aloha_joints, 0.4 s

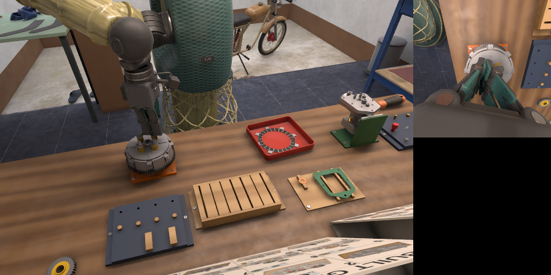R joints 142 46 41 105 -59 -77 152, 709 -304 110, 0 1 -100, 92 -38 0, 0. Torso joints 458. Base. Camera 1266 -307 529, -73 19 -65, 29 96 -4
[2.471, 0.810, 0.717, 1.825, -1.029, -1.336, 2.656, 0.00, 0.458, 0.000, 0.000, 0.000]

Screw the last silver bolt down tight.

[2.473, 0.809, 0.715, 1.825, -1.027, -1.335, 2.667, 0.11, 0.458, 0.000, 0.000, 0.000]
